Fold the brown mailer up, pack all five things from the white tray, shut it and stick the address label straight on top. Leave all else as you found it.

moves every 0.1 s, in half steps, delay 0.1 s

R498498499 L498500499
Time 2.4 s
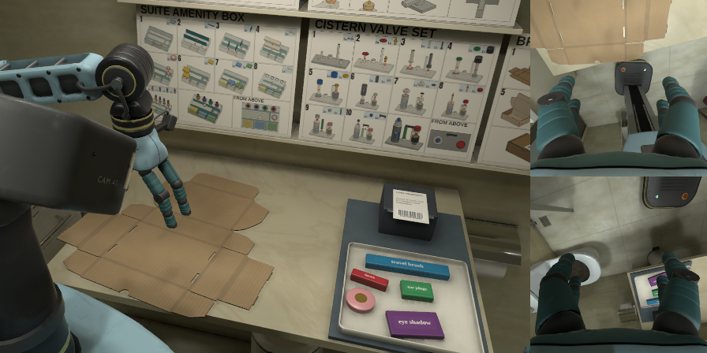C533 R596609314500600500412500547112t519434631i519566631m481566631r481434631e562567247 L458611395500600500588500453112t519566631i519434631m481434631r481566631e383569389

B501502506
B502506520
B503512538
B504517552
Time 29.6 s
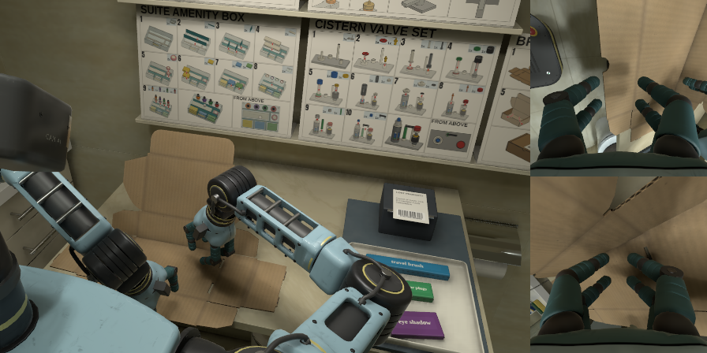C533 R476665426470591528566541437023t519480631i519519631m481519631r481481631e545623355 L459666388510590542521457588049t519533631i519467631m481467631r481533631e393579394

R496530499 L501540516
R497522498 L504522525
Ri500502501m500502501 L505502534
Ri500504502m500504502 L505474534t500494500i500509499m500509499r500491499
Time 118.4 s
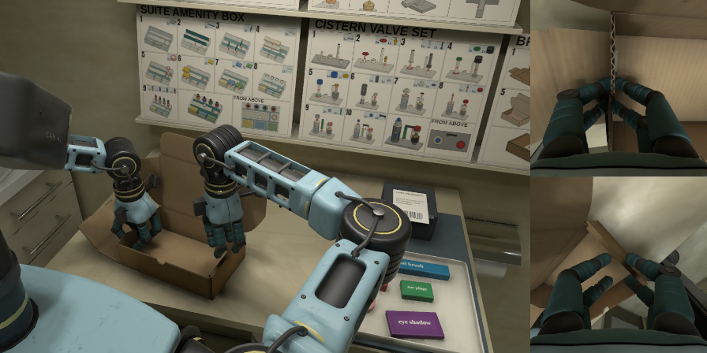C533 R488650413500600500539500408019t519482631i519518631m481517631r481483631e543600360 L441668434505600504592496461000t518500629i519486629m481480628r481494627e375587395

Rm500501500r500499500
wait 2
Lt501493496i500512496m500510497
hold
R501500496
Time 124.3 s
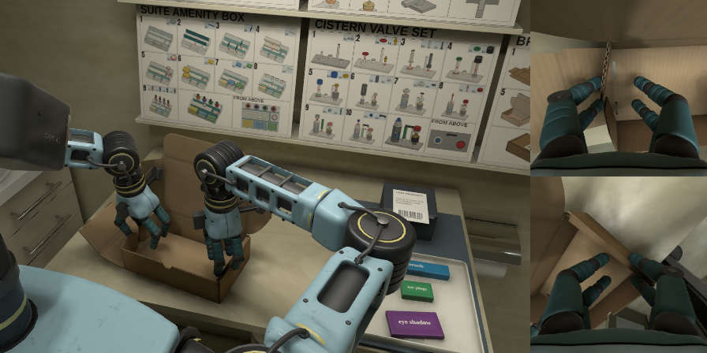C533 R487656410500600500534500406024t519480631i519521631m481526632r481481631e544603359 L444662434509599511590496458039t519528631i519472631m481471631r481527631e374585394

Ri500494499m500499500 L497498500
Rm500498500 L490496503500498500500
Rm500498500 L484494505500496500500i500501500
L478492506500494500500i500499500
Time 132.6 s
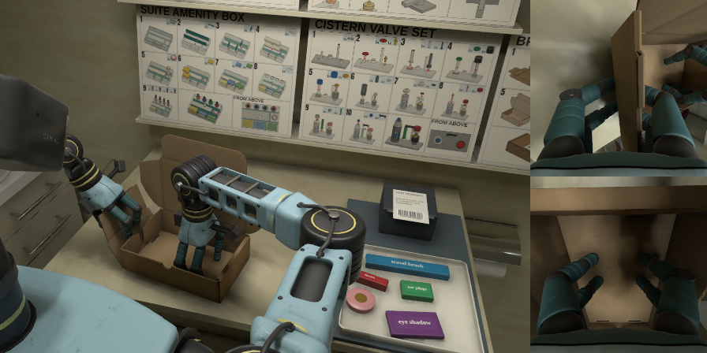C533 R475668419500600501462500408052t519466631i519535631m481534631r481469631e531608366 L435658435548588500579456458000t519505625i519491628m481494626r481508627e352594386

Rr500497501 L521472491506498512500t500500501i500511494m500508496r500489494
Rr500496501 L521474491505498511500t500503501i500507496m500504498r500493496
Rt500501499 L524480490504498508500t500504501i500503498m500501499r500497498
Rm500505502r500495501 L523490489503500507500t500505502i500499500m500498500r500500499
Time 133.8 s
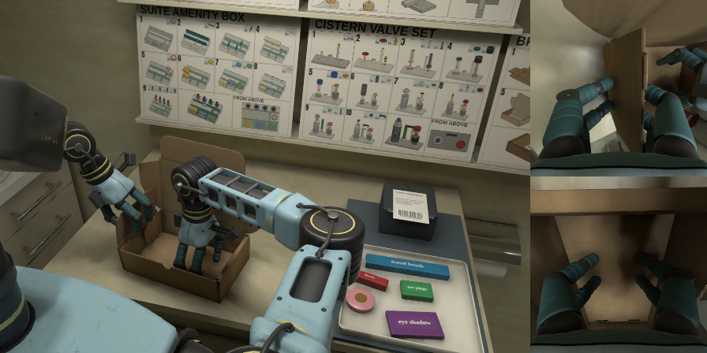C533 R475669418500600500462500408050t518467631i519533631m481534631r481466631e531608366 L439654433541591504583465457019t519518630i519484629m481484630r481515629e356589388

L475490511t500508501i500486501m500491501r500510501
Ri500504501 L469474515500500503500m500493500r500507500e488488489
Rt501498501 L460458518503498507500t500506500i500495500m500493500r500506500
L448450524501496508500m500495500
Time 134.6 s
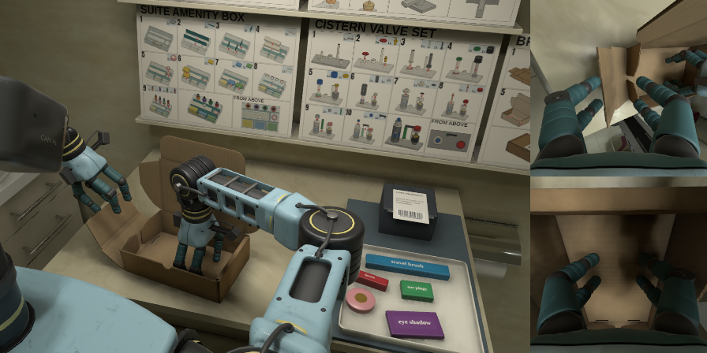C533 R475669418500600500462501407050t519467631i519534631m481534631r481465631e531608366 L423644440539592502584465458046t519531631i519469631m481468631r481530631e349588383

L413552538477502488500
L445540524485500494500
Ri500504501 L476520510
hold
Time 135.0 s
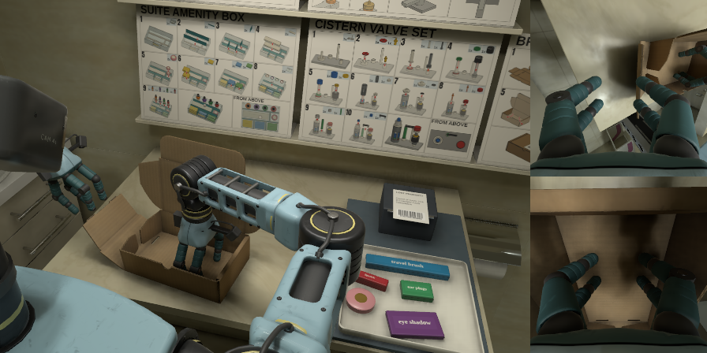C533 R475669418500600500462500407052t519466631i519534631m481535631r481466631e531608366 L408651446546588488580453463045t519531631i519470631m481469631r481530631e349594385

hold
hold
L512526497493500500500t500499500i500502500m500502500r500498500
L524548490484500498500t500495499i500508499m500508499r500492499e526514519
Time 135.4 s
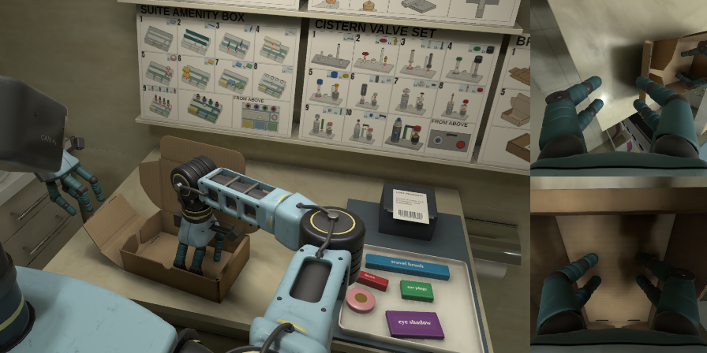C533 R475669418500600500462500407052t519466631i519534631m481534631r481465631e531608366 L407652447546588488580453463045t519531631i519470631m481469631r481530631e349594385

Ri500505501 L539550484482500494500t500497500i500502500m500503500r500498500e528516520
L550532479487500488500t500495499i500508498m500507498r500492498
Rr500501500 L558514475491500479500t500501500i500498500m500499500r500502500
Rm500501501 L561502477494498474500t500504500i500495500m500496500r500505500
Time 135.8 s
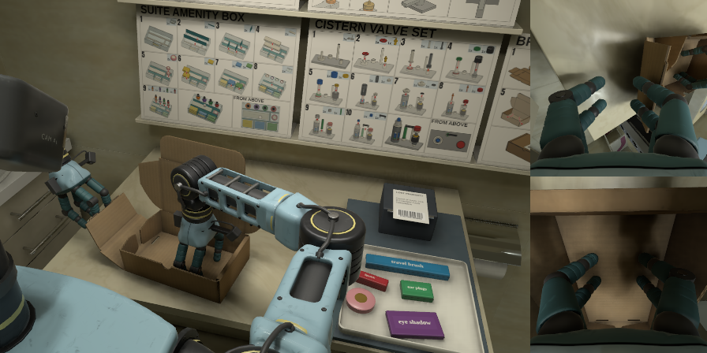C533 R475669418500600500462500407052t519466631i519534631m481535631r481466631e531608366 L414659444550584480578446468034t519526631i519476631m481475630r481524630e353597388

L559496486497496470500t500506501
L554492500501492471500
L551490515506486472500t499503500
Rr500502500 L547488524510480475500t499507500i500495500m500495500r500505500
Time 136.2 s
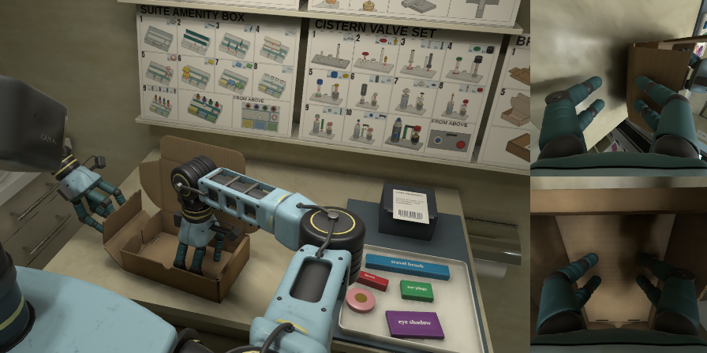C533 R475669418500600500462500407052t519466631i519534631m481534631r481465631e531608366 L424658442564574480569433471044t519531631i519470631m481471631r481530631e353600388

L544488525514476481500t500504500
Rt500499501 L540488517519476484500t500502500r500506500
L538486503521476488500t500499500r500505501
L534486490521476491500t500502500i500497500m500496501r500507501
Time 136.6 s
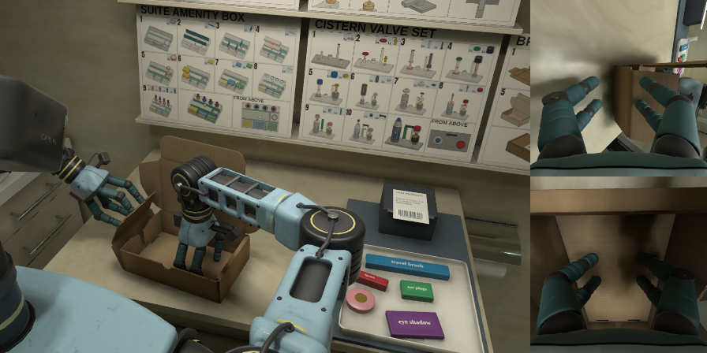C533 R475669418500600500462500407052t519466631i519534631m481535631r481466631e531608366 L432656446574568495564428474053t518535631i519466631m481467631r481533631e351602387

Ri500505501 L532490484521478495500i500497500r500507501
Rr500499500 L530498482520480500500t500495500i500505500m500505500r500497500
Ri500506501r500499500 L532502484521482505500t500495500i500505500m500505500r500496500e491474491
L536504481522484511500t500495500i500505500m500505500e504462501
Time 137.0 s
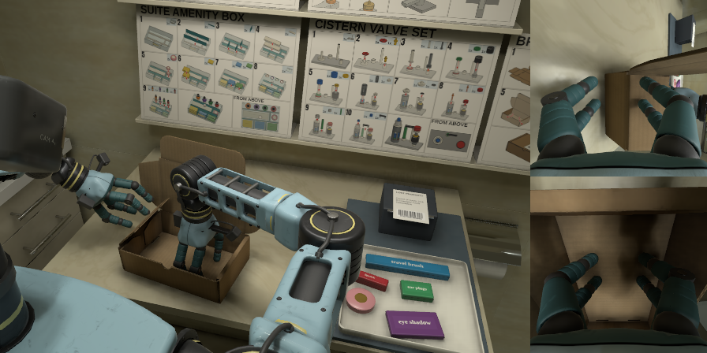C533 R475669418500600500462500407052t519466631i519534631m481534631r481467631e531608366 L437654444574565514566430473051t518533631i519466631m481467631r481537631e346601383

L540504479525488520500t500496500i500504500m500504500r500495500e517446507
L541504478527490527500r500495500e529442514
Rt500499500m500500501 L536504481527492534500r500495500e534452517
L531506485527494537500t500497499i500504499m500504499r500496499e539468521
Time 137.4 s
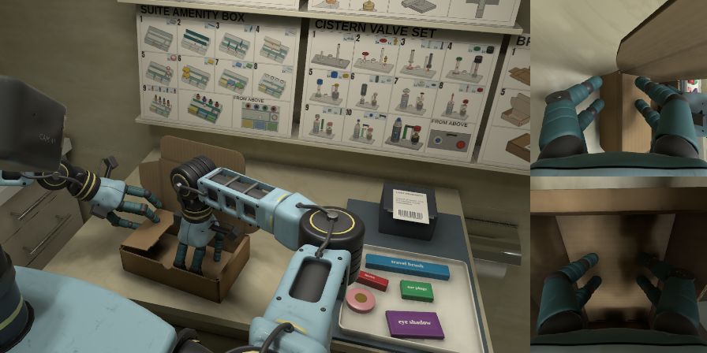C533 R475669418500600500462500407052t519466631i519534631m481535631r481466631e531608366 L443655441565570529576443469042t518529631i519471631m481471631r481532631e348593383

L523508492527496542500t500495498i500508498m500509498r500492498e542476523
L516512495527496542500t500495499r500494499e547476524
L511514498527496542500t500495499i500507499m500508498r500493499
L508516499525496540500t500497500m500506499
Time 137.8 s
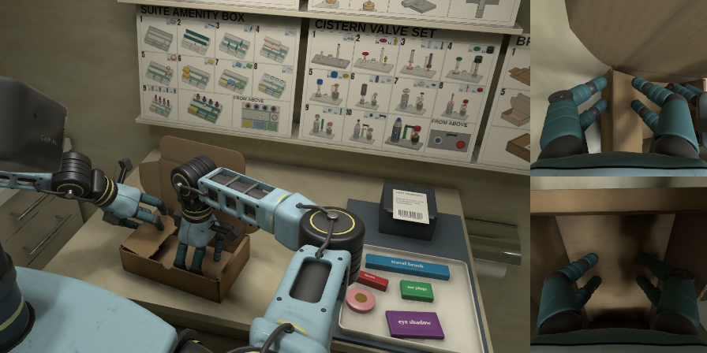C533 R475669418500600500462500408052t519466631i519534631m481534631r481466631e531608366 L446656439547578542587467464030t518524630i519478629m481476630r481526630e354587387

L503518500524496535500
Ri500507501 L500522500523496529500t500499500i500502500m500506499r500497500
Rr500499500 L494524501522498521500t500498500i500503500m500506499r500496500
Rm500499500 L493524503521498515500t500494499i500508499m500510498r500492499
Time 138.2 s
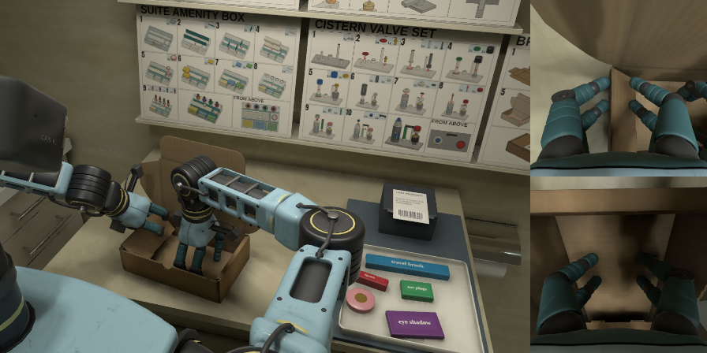C533 R475669418500600500462500408052t519466631i519534631m481534631r481466631e531608366 L446659439531578554592490462024t518521630i519481629m481480629r481522629e362585390

Rm500499500 L493520503517498510500t500493499i500509498m500510498r500491498
L496516502513498507500t500493498i500510497m500511497r500490497
L497512500506498505500t500494499i500509497m500511497r500489497
Lt500495499i500510497m500511497r500488497
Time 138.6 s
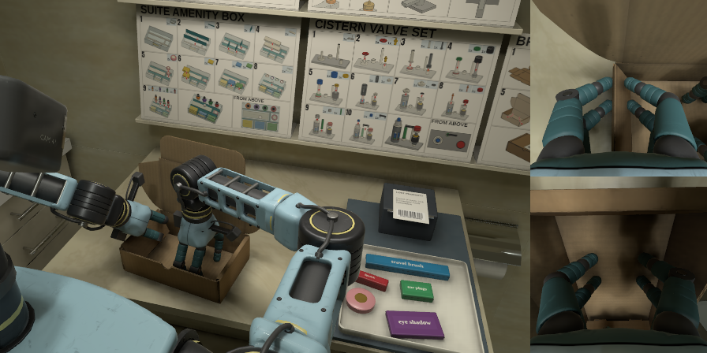C533 R475669418500600500462500408052t519465631i519533631m481534631r481466631e531608366 L445661440526574562593498462011t518513628i519486629m481486629r481519629e364586391

Rt500500501i500508501 Li500510496m500511496r500487496
L500510500503500502500t500497498i500511495m500512495r500485495
L498512499511500498500
L497516498517500493500t500498499
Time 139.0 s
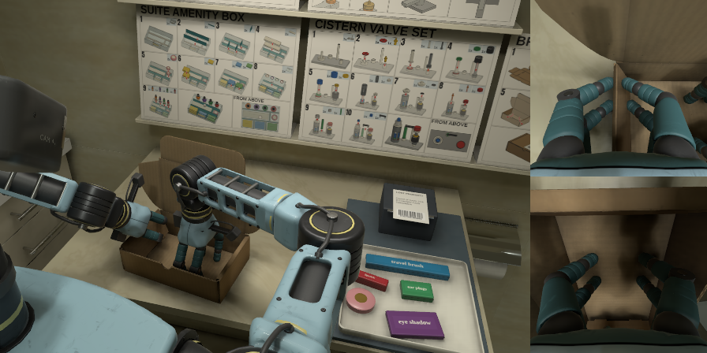C533 R475669418500600500462500408052t519466631i519534631m481534631r481466631e531608366 L445662440526573563593500462007t518511628i519487628m481487628r481519629e364586392

L498518496523500489500r500486496
L496518495525500489500i500510496r500487496e489534502
Ri500508501 L499518494521500491500m500510496r500489497
L501516496517500493500r500490497
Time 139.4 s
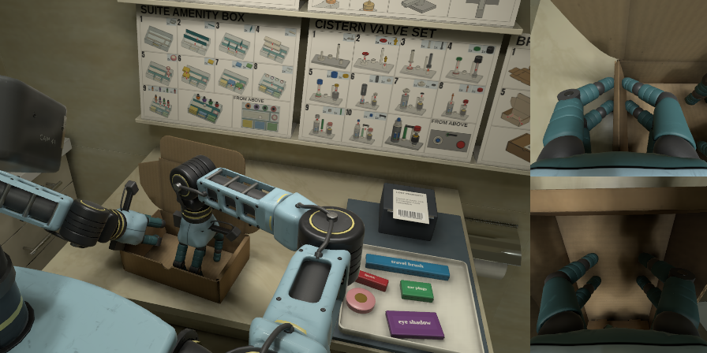C533 R475669418500600500462500408052t519466631i519534631m481535631r481466631e531608366 L444662439530562572593498462007t518511628i519488628m481488628r481516628e362591391

L504516495511500495500e524492508
Rt500501500 L502514497508500499500r500489497e543456509
L501514498m500511496e544452507
Le535474506
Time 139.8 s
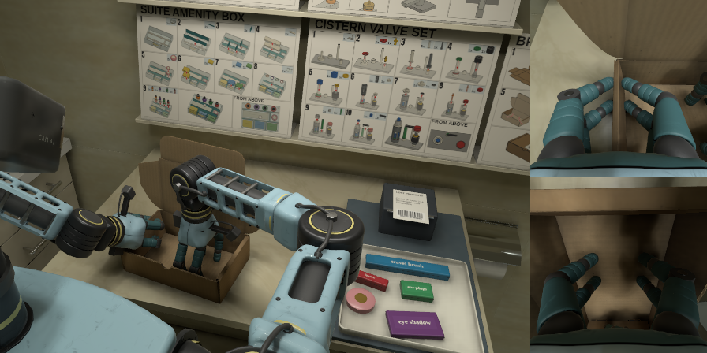C533 R475669418500600500462500408052t519466631i519534631m481535631r481466631e531608366 L445663439532558575592498462007t518510628i519487629m481487628r481514628e364589392

Ri500508501 L500514500506498499500
hold
Rr500501500
Rm500498501
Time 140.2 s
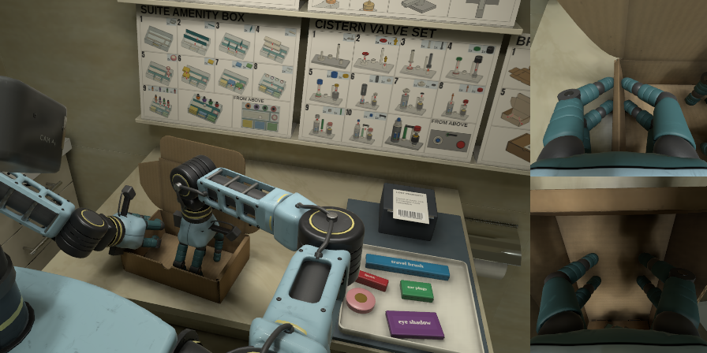C533 R475669418500600500462500408052t519466631i519534631m481535631r481466631e530608366 L444663439532558575593498462007t518510627i519488629m481487628r481514628e368583392

hold
L500512500506500499500t500495498i500515493m500516493r500486494
L500510500502500501500t500486492i500527483m500528483r500473484
L502506501496500502500t500485491i500529481m500530481r500471482e494510501
Ri500508501 L503502502492500504500t500485492i500529481m500530481e493508500
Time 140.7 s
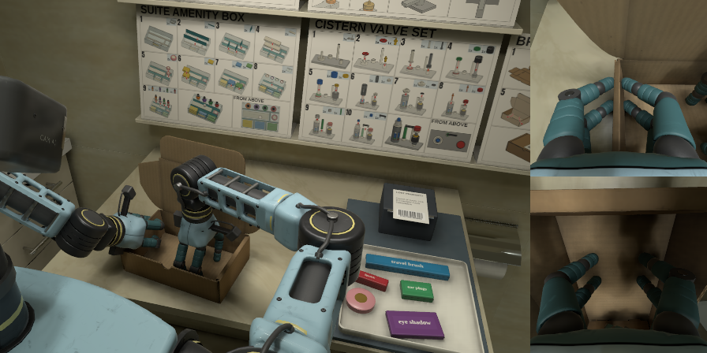C533 R475669418500600500462500408052t519466631i519534631m481535631r481466631e531608366 L444663439531559575593498462004t518509627i519489628m481488628r481513628e368583392

L503498502491500506500t500485492i500529480m500531480r500472482
Rm500497500r500499500 L503496502493500503500i500530480m500531479r500471481
Lt500484491i500530479m500532478r500470480
Rt500500499 Lt500483490i500531478m500532477r500469479
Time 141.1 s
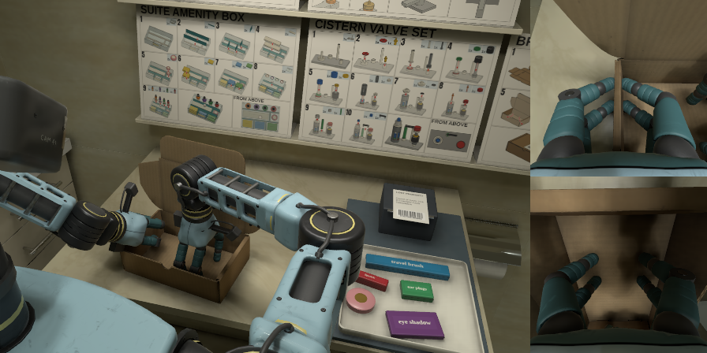C533 R475669418500600500462500407052t519466631i519534631m481535631r481466631e531608366 L444663439530563572593499463003t518509626i519490627m481489628r481512628e367583392

L503498500499500502500
Lm500533476r500469478
Rt500500501m500497501
Rr500500501
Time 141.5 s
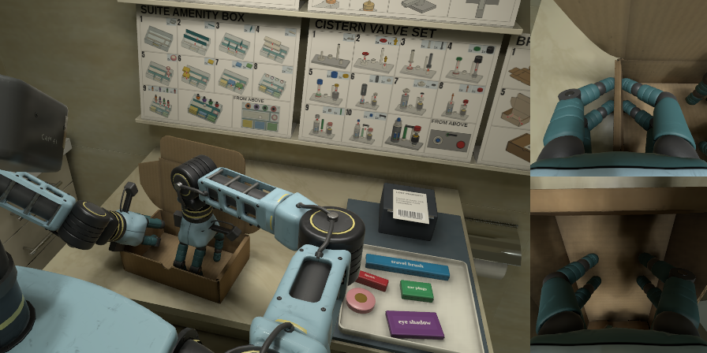C533 R475669418500600500462499407052t519466630i519534631m481535631r481466631e531608366 L444663439530563572593499462003t518509626i519490627m481489628r481511628e367583391

Rm500496501
hold
Lt501485492i500529481m500531479r500472481e497506500
Rm500496500 L503502500503500500500t501490496i500522488m500524486r500478488
Rt500499500 L503504500507500497500t500493497i500517491m500520489r500483491e492526504
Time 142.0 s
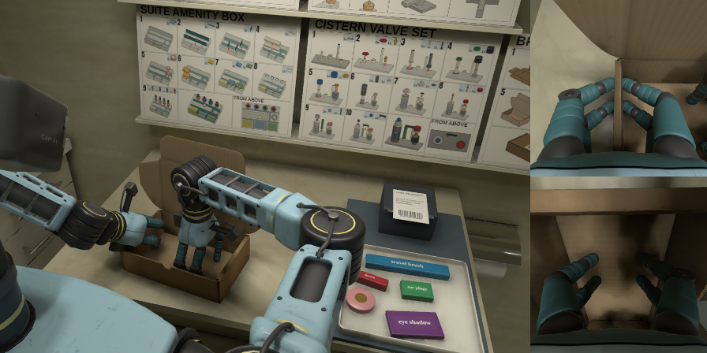C533 R475669418500600500462500407052t519466631i519535631m481535631r481466631e531608366 L444663439530563572593499462003t518509626i519490627m481489628r481511628e367583392

L501506498510500497500t500496498i500514493m500516492r500486493e492526504
L505508496508500496500t500497499i500511495m500514494r500489494
L510512493508500496500t500498499i500510496m500512495r500491495e541478508
L506512495508498499500t500498500i500508497m500510496r500492496e581436504
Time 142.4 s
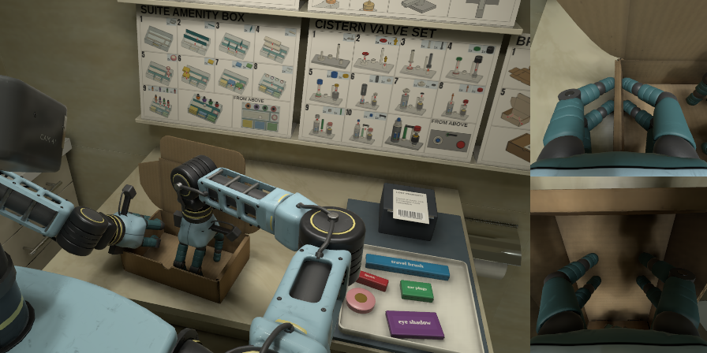C533 R475669418500600500462500407052t519466631i519534631m481534631r481466631e531608366 L444663439531559575593499462005t518510627i519489628m481489628r481512628e365586392

L504510498t500499500i500509496m500510496r500493497e580436502
L504510498507498500500i500509496m500510496r500495498e550470502
Li500508497m500509497
Ri500507501 Lr500496499
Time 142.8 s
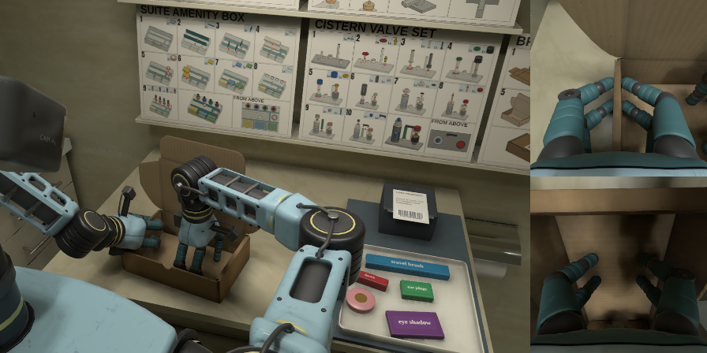C533 R475669418500600500462500407052t519466631i519534631m481534631r481466631e531608366 L444663439531558575593499462006t518510627i519488629m481488628r481511627e375576391

Lt501500500i500507497m500508497
Lt500501500i500506497m500506497r500498499
Lt500503501i500503499m500504499r500500499
Lt500503501i500501499m500502499r500502500
Rr500501500 Lt500503502m500501500r500503501e490532510
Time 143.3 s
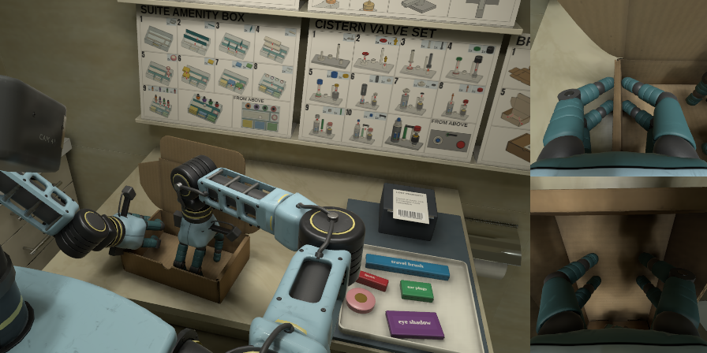C533 R475669418500600500462500407052t519466631i519534631m481534631r481466631e531608366 L444663439531558575593499463008t519511628i519488629m481487628r481512628e376575391

Lt500503501i500500499m500501500e479544512
Li500501500m500501500r500502501
Rt500500501m500496500 Li500501500m500501500r500502501
Lt500501500i500500501
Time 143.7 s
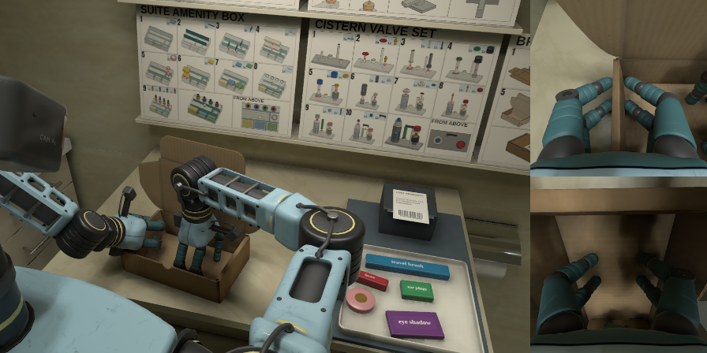C533 R475669418500600500462500407052t519466631i519534631m481534631r481466631e531608366 L445663439532558575593499462014t519515629i519485629m481485629r481516629e373578392

Lm500501500
hold
hold
Lt500499500i500503499m500503499r500498499e497524508
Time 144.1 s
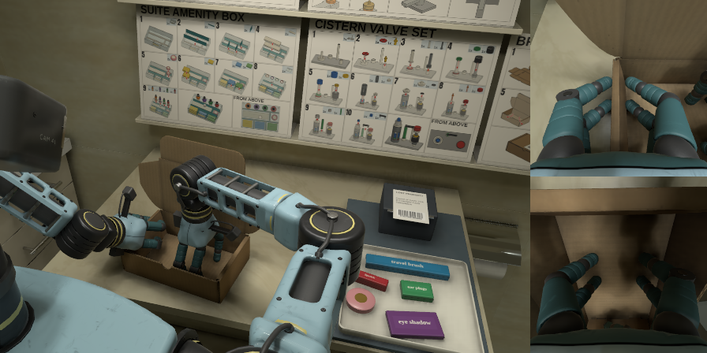C533 R475669418500600500462500407052t519466631i519534631m481534631r481466631e531608366 L445663439532558575592499462015t519516629i519484630m481485630r481517630e373578392

Lt500504501i500497500m500498500r500503500
L502508501506496499500t500513502i500488501m500488501r500511501e490530507
Lt500517502i500482502m500482502r500516502e490530507
L500502503504496501500t500513501i500485501m500484501r500515501e486524505
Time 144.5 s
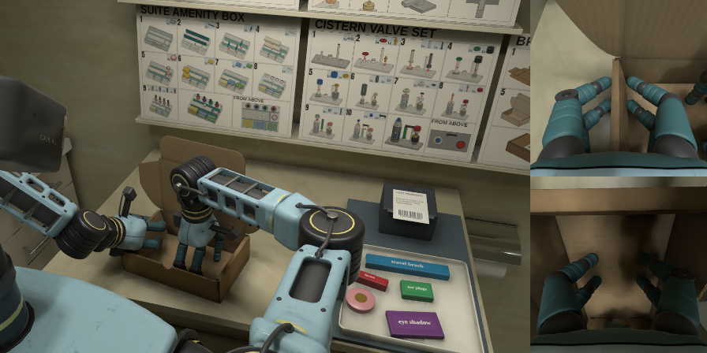C533 R475669418500600500462500407052t519466631i519534631m481534631r481466631e531608366 L445663438532558575592499462023t519521630i519481630m481481630r481521630e372580392

L500496503499498504500t500507500r500512500e489514502
L501484506493498507500r500505500e488502496
Rt500500499 L501472508485498511500i500498500e490484490
Ri500506501r500499500 L501460506475498514500e491472486
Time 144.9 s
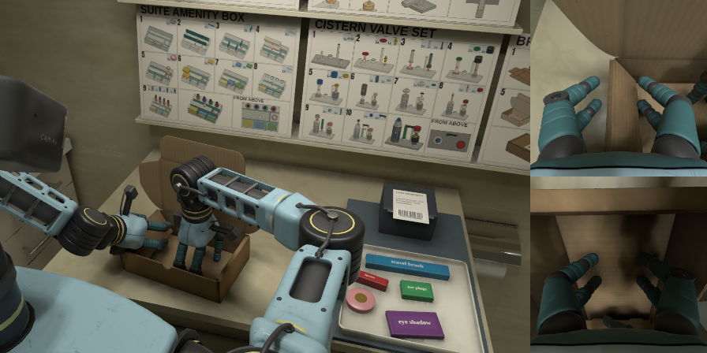C533 R475669418500600500462500407052t519466631i519534631m481534631r481466631e531608366 L445662438530561573593500462051t519534631i519467631m481466631r481537631e369581392

L500454503467498515500r500498500e492468484
L501454498461498516500r500497500e495470486
Rt500500501 L501454496459500515500e497482490
L501458491458500517500r500497500e501490496
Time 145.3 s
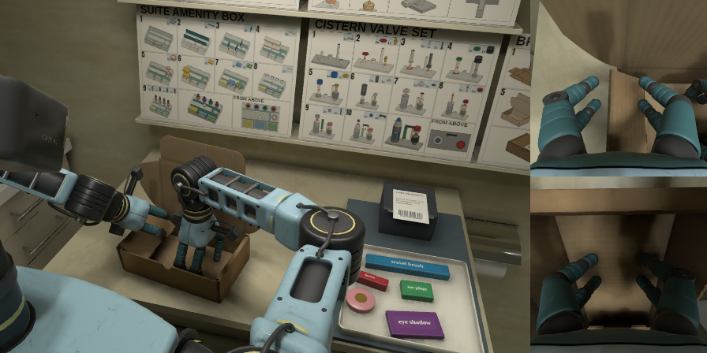C533 R475669418500600500462500407052t519466630i519534631m481534631r481466631e531608366 L444656439523575562593501464052t519534631i519466631m481466631r481537631e367576389

L500462490459498515500t500494500i500506500m500506500r500494500
L499472487457482511500t500488500i500512500m500501500r500488500
L501482486458464507500t500488500i500512500m500499500r500488500
L501490486456448505500t500494500i500506500r500489500
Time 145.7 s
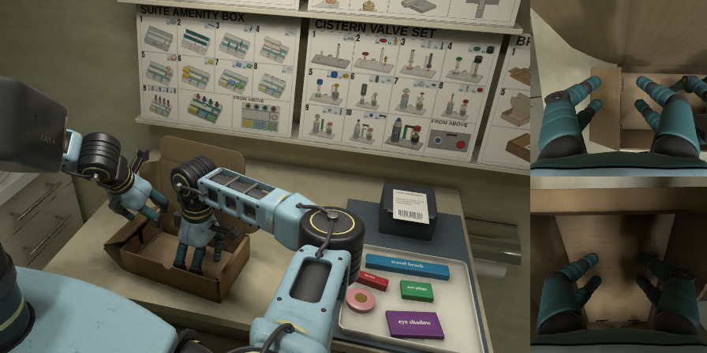C533 R475669418500600500462500407052t519466631i519534631m481534631r481466631e531608366 L444649437515590542594500466041t519528631i519471631m481468631r481530631e368575389

L501496486458438504500t500496500i500505500r500495500
L499500484458434504500t500496499i500506499m500506500r500496499
L497502483459432502500t500487496i500520493m500522496r500483494
Rr500499501 L496502485458432504500t500499500i500501500m500510500r500499500
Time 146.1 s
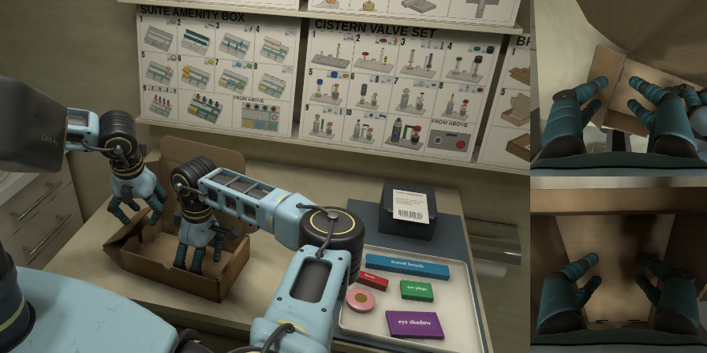C533 R475669418500600500462500407052t519466631i519534631m481534631r481466631e531608366 L443648434502598520600498500025t519520631i519479631m481467631r481521631e376575391

L496504485460436503500t500498500i500503499m500505499r500495499
L497502490473456503500t500506502i500492503m500501502r500507503
L499502494m500502501
hold
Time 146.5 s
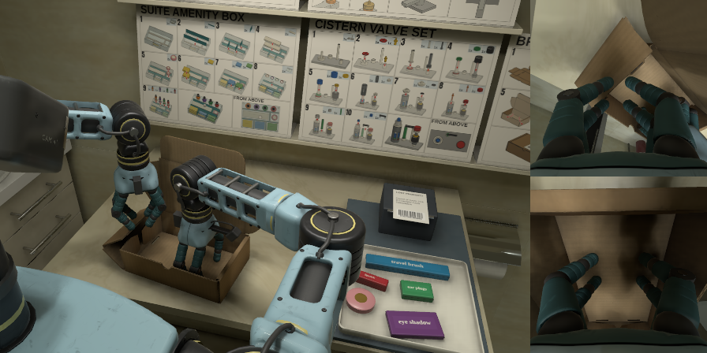C533 R475669418500600500462500407052t519466631i519534631m481534631r481466631e531608366 L443648430497600497593504537015t519516630i519485630m481478630r481515630e380578393

hold
L502502501r500501500
Rr500498500 Li500499500
hold
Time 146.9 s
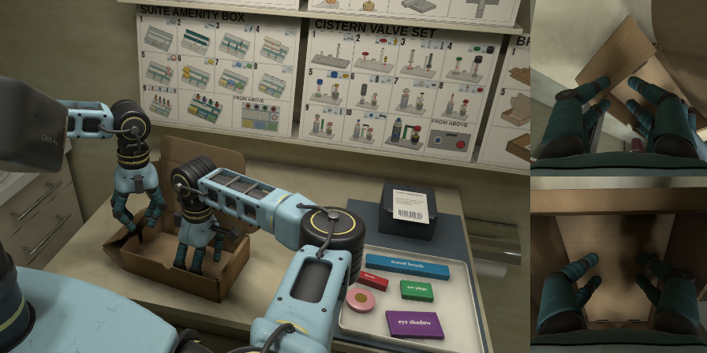C533 R475669418500600500462500407052t519466631i519534631m481534631r481466631e531608366 L442648430497600495592505539022t519520631i519481631m481480631r481519631e381578393

L500496503501502496500t500511500i500488500m500489500r500512500
L497486508504508488500t500517500i500482500m500483500r500518500e480490493
L490484517512516474500e448498490
L483496530519528457500e413516484
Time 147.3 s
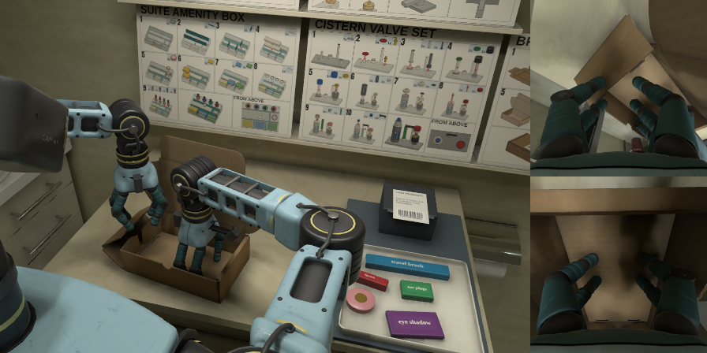C533 R475669418500600500462500407052t519466631i519534631m481534631r481466631e531608366 L442648431499600496593502538041t519529631i519472632m481473631r481528632e379578393

L477508538524538443500
L471518540527542436500t500501500m500498500r500501500
L468520541527544433500
L465524541528544431500
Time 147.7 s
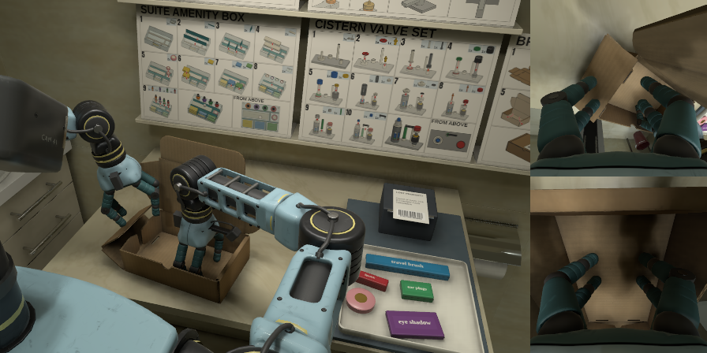C533 R475669418500600500462500407052t519466631i519534631m481534631r481466631e531608366 L440648437529596505594471517057t519536631i519463631m481464631r481537631e363583390

L464526543529542432500
L461530543529542432500
L470532535525532439500t500497500i500504500m500504500r500496500
L488536521512518449500t500489498i500517497m500517497r500483497
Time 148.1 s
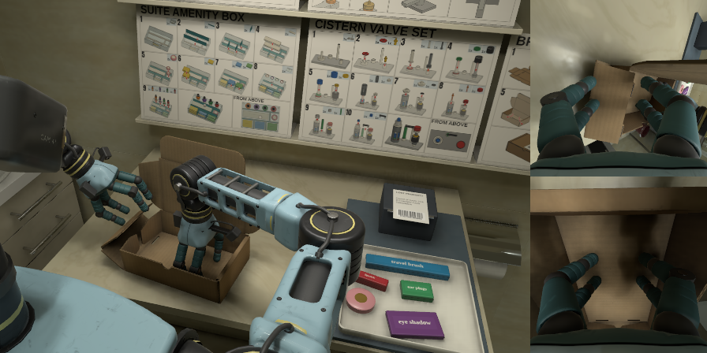C533 R475669418500600500462500407052t519466631i519534631m481534631r481466631e531608366 L435651443566575506575435486058t519537631i519463631m481463631r481537631e348598384

L506530505501506461500t500479495i500531491m500532491r500469491
L522520494497498473500t500475493i500535487m500537488r500465487
L529508491499494484500t500505502i500492502m500492503r500508502
L527498487505492494500m500476507
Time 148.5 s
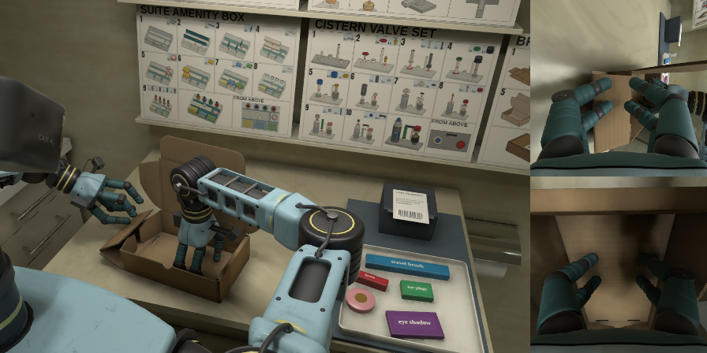C533 R475669418500600500462500407052t519466631i519534631m481534631r481466631e531608366 L434656446583556504555420478011t519517627i519489625m481490625r481510625e346608382

L528496486509490504500t500513504i500480507m500475508r500520507
L532498484515488516500m500477506r500509502
Re501508498 L535502483521488525500m500475506e500458503
Rm500497500 L535502486525488530500m500476504e508442506
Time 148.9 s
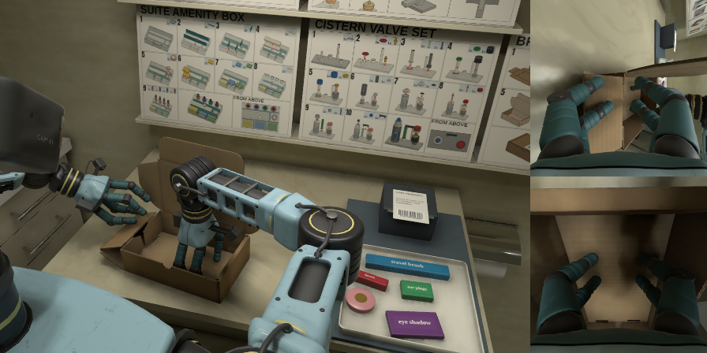C533 R475669418500600500462500407052t519466631i519534631m481534631r481465631e531608366 L437654444582556511557421477040t519529631i519473631m481482628r481527631e344607381

L529498487527490534500e516436512
L525500486526490536500e528430516
L527502487527492537500m500497500e536430519
L525504486527494537500m500501500e540444519
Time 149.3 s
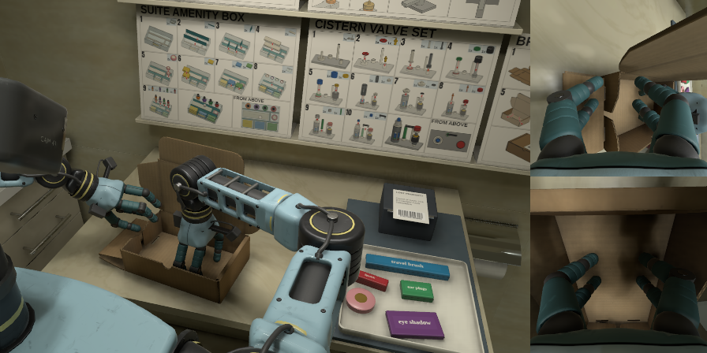C533 R475669418500600500462500407052t519466631i519534631m481534631r481466631e531608366 L443655441568568526573438471040t519529631i519472631m481461632r481529631e347596383

L523506489526494539500t500497500i500502500m500506499r500497500e541466522
L520508492523496539500m500508499
L515510496523496539500t500495500i500505500m500511499r500495500
L510512497523498536500t500495500i500505500m500512499r500495500
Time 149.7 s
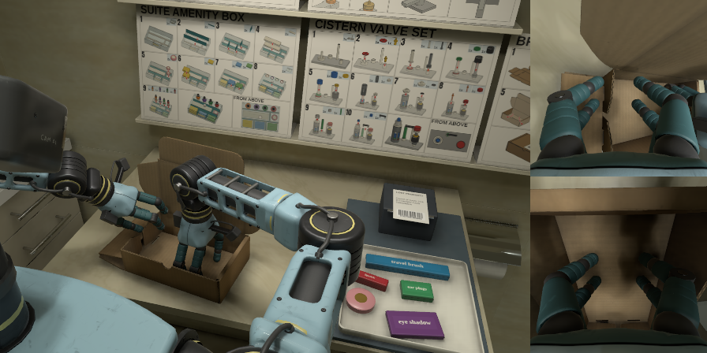C533 R475669418500600500462500407052t519466631i519534631m481534631r481466631e531608366 L446656440551577539585461465037t519526631i519473631m481464632r481527631e353589386

L504514498523498534500t500495500i500505500m500505500r500495500
L501516498520498530500t500495500i500505500m500505500r500495500
L497518500520498524500t500495500i500505500m500505500r500495500
L496522499520498517500t500495500i500505500m500505500r500495500
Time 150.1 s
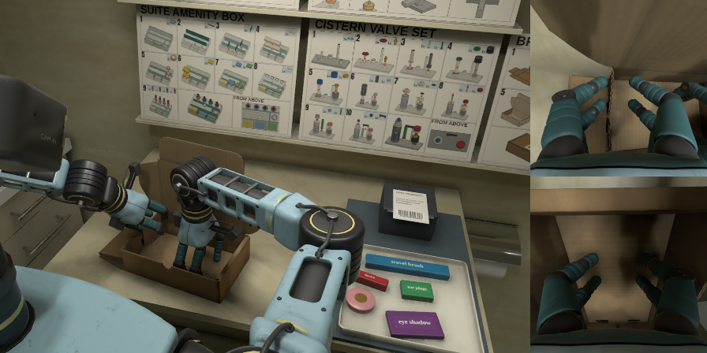C533 R475669418500600500462500407052t519466631i519534631m481534631r481466631e531608366 L446659440534580550591485463026t519520631i519479631m481474631r481521631e361586390

L494522501521498512500t500495500i500505500m500505500r500495500
L496520499517498510500t500495500i500505500m500504500r500495500e514504508
L497512500513500507500t500495500i500505500m500504500r500495500
Lt500495500i500505500m500504500r500495500
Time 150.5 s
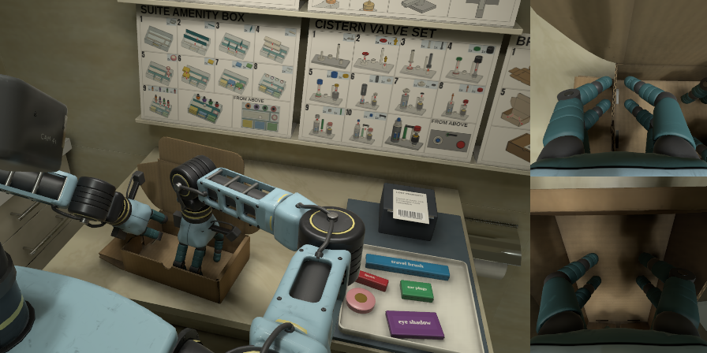C533 R475669418500600500462500407052t519466631i519534631m481534631r481466631e531608366 L445662440526576560593498462014t519514631i519484631m481481631r481516631e364587392

Lt500495500i500505500m500504501r500495500
L502502501t500495500i500505500r500495500
L503504500504500498500t500495500i500503500m500504500r500495500
Rt499500500 L501504498511500495500t500496500i500500499m500505500r500495500
